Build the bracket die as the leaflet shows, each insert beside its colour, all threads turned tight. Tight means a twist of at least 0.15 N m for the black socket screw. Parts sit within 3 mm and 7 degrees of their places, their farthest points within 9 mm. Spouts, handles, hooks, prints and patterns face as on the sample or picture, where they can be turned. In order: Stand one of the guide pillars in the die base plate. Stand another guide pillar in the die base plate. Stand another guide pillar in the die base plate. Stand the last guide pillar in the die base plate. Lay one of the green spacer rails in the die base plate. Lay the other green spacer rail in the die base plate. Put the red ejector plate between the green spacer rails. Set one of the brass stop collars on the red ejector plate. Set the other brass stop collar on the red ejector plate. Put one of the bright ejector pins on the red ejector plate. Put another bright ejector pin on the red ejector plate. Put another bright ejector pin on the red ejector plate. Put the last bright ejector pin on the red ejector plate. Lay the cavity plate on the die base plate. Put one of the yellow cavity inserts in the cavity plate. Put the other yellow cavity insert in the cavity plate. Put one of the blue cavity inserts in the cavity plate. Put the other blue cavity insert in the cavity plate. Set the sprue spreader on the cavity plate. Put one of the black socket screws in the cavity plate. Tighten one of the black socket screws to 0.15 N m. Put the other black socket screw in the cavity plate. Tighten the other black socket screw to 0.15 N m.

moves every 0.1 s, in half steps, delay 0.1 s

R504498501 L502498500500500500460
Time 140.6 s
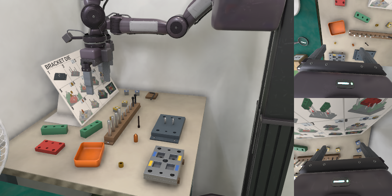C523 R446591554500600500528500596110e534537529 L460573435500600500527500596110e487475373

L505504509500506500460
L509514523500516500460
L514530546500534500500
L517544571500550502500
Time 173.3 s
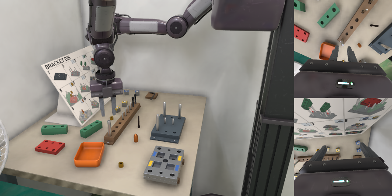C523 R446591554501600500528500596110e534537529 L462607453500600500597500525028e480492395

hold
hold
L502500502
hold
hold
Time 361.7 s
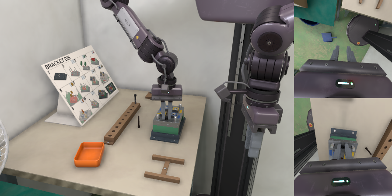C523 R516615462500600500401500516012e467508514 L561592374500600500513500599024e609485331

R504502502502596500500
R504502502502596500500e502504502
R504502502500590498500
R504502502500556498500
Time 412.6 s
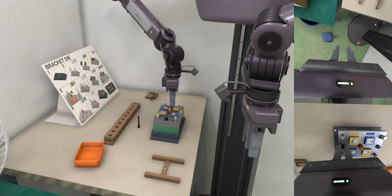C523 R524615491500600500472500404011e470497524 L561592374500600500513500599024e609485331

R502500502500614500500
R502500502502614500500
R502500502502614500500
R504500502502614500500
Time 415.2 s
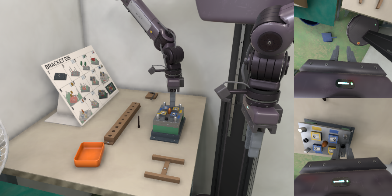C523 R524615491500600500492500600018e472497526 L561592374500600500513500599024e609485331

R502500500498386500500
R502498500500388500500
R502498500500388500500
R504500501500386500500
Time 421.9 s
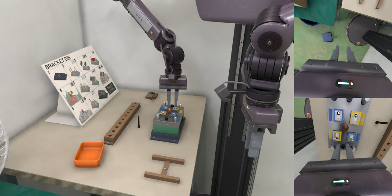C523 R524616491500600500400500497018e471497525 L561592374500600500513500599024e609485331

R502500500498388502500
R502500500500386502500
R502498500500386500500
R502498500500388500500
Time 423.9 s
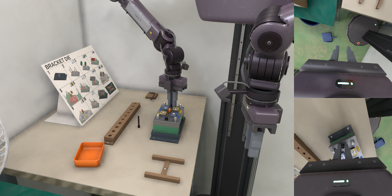C523 R524616491500600500573500431011e469498523 L561592374500600500513500599024e609485331

R504500501500614500500
R504500501500614498500
R504500501502614498500
R504500501502614500500
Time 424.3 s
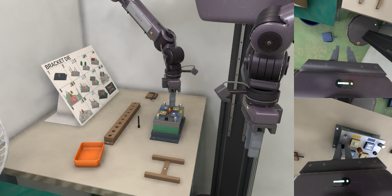C523 R524616491500600499494499400011e470498524 L561592374500600500513500599024e609485331

R504500501500614500500
R504500501500614500500
R504500501500614500500
R504500501500614500500e496500498
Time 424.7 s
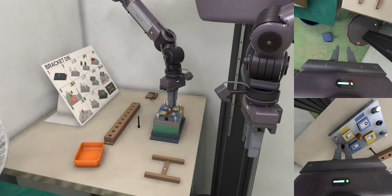C523 R524616491500600500420499440011e471498524 L561592374500600500513500599024e609485331

R504500501502614498500
R504500501502614498500
R504500501500614500500
R504500502500614500500
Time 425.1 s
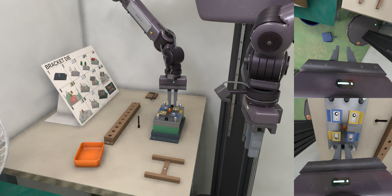C523 R524616491500600500403500523011e471498524 L561592374500600500513500599024e609485331

R504500502500614500500
R504500501500614500500
R504500501500614500500
R504500501502614500500
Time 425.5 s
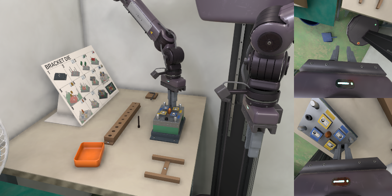C523 R524616491500600500455500589011e472497525 L561592374500600500513500599024e609485331

R504500501502614498500
R504500501500606500510
R504500501500568500507
R504500501500528500500
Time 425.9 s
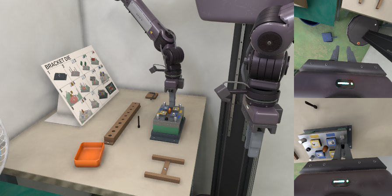C523 R524616491500600500537500593011e473497526 L561592374500600500513500599024e609485331

hold
hold
hold
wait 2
R502498502500452500500
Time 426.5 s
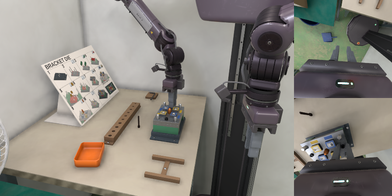C523 R524616491500600500548500588018e473497526 L561592374500600500513500599024e609485331

R502496502500404500500
R502498500498388500500
R502500500498386500500
R502500500500386500500
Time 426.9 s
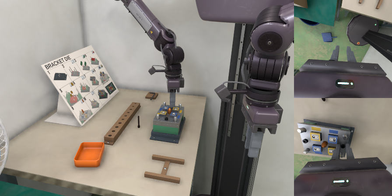C523 R524616491500600500493500600018e472497526 L561592374500600500513500599024e609485331

R502498500500386502500
R502498500498386500500
R502500500500388500500
R502500502500388502500
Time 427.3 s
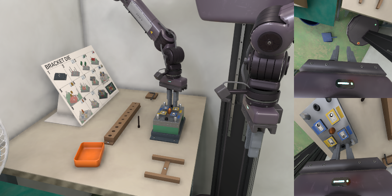C523 R524616491500600500419500559018e472497525 L561592374500600500513500599024e609485331

R502498500498386500500
R504498502500386500500
R502500500500386502500
R502500500498386500500
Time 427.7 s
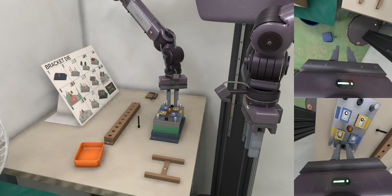C523 R524616491500600500403500477018e471497525 L561592374500600500513500599024e609485331

R502500500498388500500e491500491
R504498502500388502500
R502498500500386502500
R504500501500386500500
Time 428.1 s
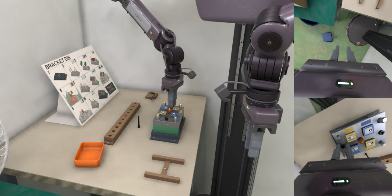C523 R524616491500600500455500411018e470498523 L561592374500600500513500599024e609485331

R502500500498386500500
R502498500498386500500
R502498500500386500500
R502500500500388500500
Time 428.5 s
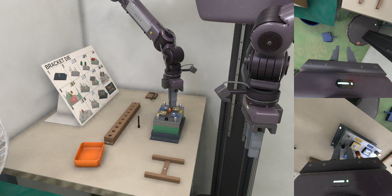C523 R524616491500600500539500408018e470498523 L561592374500600500513500599024e609485331

R504500502498388500500
R502500500498386500500
R502498500500394502483
R502498500500432502500
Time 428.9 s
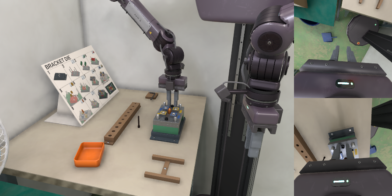C523 R524616491501600500596499470018e469498522 L561592374500600500513500599024e609485331

R504500501500478500500
R502500502500536500500
R504500502500584500500
R504500502500606500500
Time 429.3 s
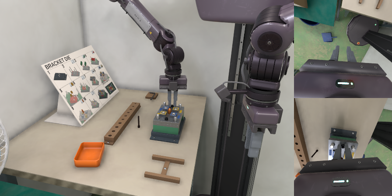C523 R524616491500600500599500488011e469498522 L561592374500600500513500599024e609485331

R504500501500608500500
R504500501500608500500
R504500501500608500500
R504500501500608500500
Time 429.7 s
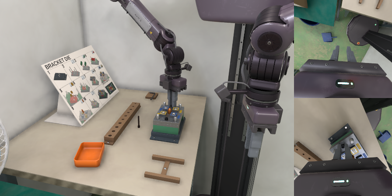C523 R524616491500600500560500420011e470498523 L561592374500600500513500599024e609485331

R504500501500606498500
R504500501500606498500
R504500501502606500500
R504500501502608500500
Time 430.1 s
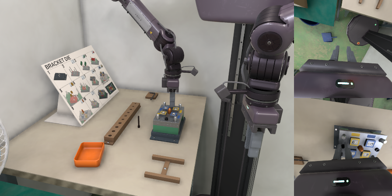C523 R524616491500600499482499402011e470497524 L561592374500600500513500599024e609485331

R504500501500608500500e498500500
R504500501500606500500
R504500501500606500500
R504500501500608500500
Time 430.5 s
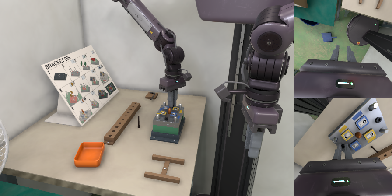C523 R524616491499600500416499446011e471498524 L561592374500600500513500599024e609485331

R504500501500608498500
R504500501500608498500
R504500502502602500500
R504500502502564500500
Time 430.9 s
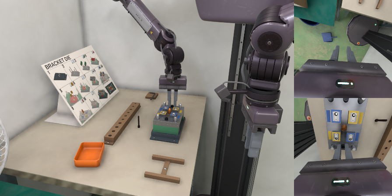C523 R524616491500600500403500524012e471497525 L561592374500600500513500599024e609485331

R502500500500522500500
hold
hold
hold
